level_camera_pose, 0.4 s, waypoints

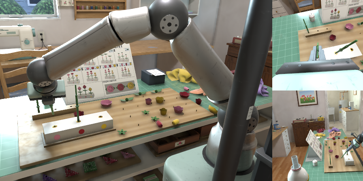R -301 359 737, -22 71 67, 95 0 32, 7. Camera 526, 1 39 92, 100 -3 0
R425590434478571567595500532007

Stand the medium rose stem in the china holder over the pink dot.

R426582433487595530591499542007
